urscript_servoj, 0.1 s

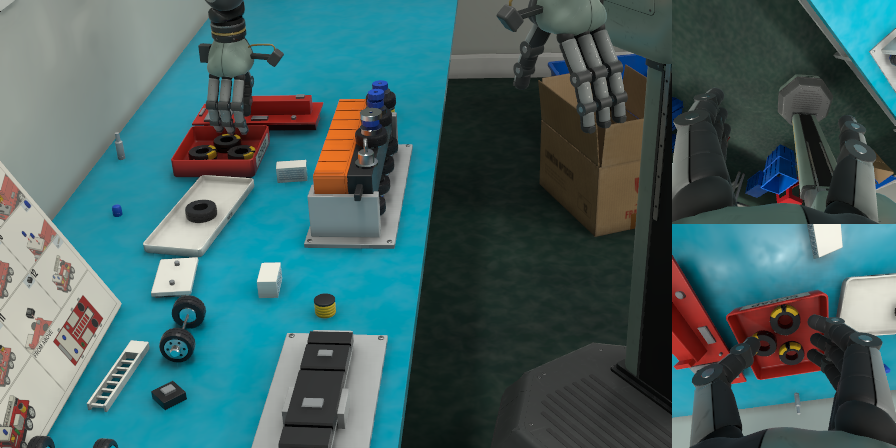R joints 106 57 -120 81 -74 10 68, 557 -461 89, 1 0 -100, 70 71 1, 59, tips 0 -38 145, 23 35 147, 0 39 147, -23 35 146. L joints -27 137 50 124 -74 40 -109, 420 242 318, 0 0 -100, 0 -100 0, 126, tips 0 76 145, 23 -74 147, 0 -74 147, -23 -74 147. Torso joints 687. Base. Camera 1194 1143 808, -40 -78 -49, -87 49 -7
servoj([1.8542, 0.9985, -2.0964, 1.4219, -1.2958, 0.1832, 1.1933]) # right
rq_move(136) # right
set_thumb([0.000, -0.038, 0.145]) # right
set_index([0.023, 0.035, 0.147]) # right
set_middle([0.000, 0.039, 0.147]) # right
set_ring([-0.023, 0.035, 0.146]) # right
servoj([-0.4733, 2.3877, 0.8800, 2.1639, -1.2886, 0.6905, -1.9054]) # left
rq_move(0) # left
set_thumb([0.000, 0.076, 0.145]) # left
set_index([0.023, -0.074, 0.147]) # left
set_middle([0.000, -0.074, 0.147]) # left
set_ring([-0.023, -0.074, 0.147]) # left
set_torso([0.687])
set_base([0.000, 0.000, 0.0000])

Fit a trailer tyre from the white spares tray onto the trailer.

servoj([1.8836, 0.9830, -2.0810, 1.4125, -1.3421, 0.2008, 1.1923]) # right
rq_move(141) # right
set_middle([0.000, 0.036, 0.147]) # right
set_ring([-0.023, 0.035, 0.147]) # right
servoj([-0.4743, 2.3884, 0.8794, 2.1622, -1.2883, 0.6902, -1.9065]) # left
set_base([0.000, 0.000, -0.0001])
